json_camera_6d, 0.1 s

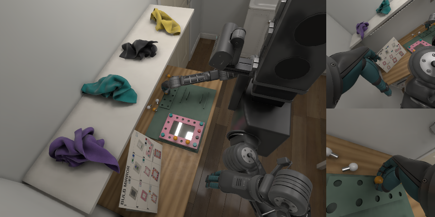R 29 -134 1509, 11 53 84, -62 -62 48, 25, tips 15 26 124, 24 65 125, 6 65 125, -10 40 66. L 214 252 617, 11 54 84, 93 25 -28, 96, tips 15 12 123, 21 -106 124, 4 -106 125, -13 -107 122. Base. Camera 1250, -11 -54 -84
{"right": {"position": [0.029, -0.134, 1.509], "rotation": [-0.775, 0.577, -0.259, -0.622, -0.620, 0.478], "gripper": 0.025, "thumb": [0.015, 0.026, 0.124], "index": [0.024, 0.065, 0.125], "middle": [0.006, 0.065, 0.125], "ring": [-0.010, 0.040, 0.066]}, "left": {"position": [0.214, 0.252, 0.617], "rotation": [0.357, -0.808, 0.470, 0.928, 0.247, -0.280], "gripper": 0.096, "thumb": [0.015, 0.012, 0.123], "index": [0.021, -0.106, 0.124], "middle": [0.004, -0.106, 0.125], "ring": [-0.013, -0.107, 0.122]}, "base": [0.000, 0.000, 0.000]}

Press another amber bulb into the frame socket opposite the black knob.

{"right": {"position": [0.029, -0.134, 1.509], "rotation": [-0.775, 0.577, -0.259, -0.622, -0.620, 0.478], "gripper": 0.008, "thumb": [0.015, 0.029, 0.124], "index": [0.024, 0.062, 0.125], "middle": [0.006, 0.062, 0.125], "ring": [-0.010, 0.041, 0.066]}, "left": {"position": [0.214, 0.252, 0.617], "rotation": [0.357, -0.808, 0.470, 0.928, 0.247, -0.280], "gripper": 0.096, "thumb": [0.015, 0.012, 0.123], "index": [0.021, -0.106, 0.124], "middle": [0.004, -0.106, 0.125], "ring": [-0.013, -0.107, 0.122]}, "base": [0.000, 0.000, 0.000]}
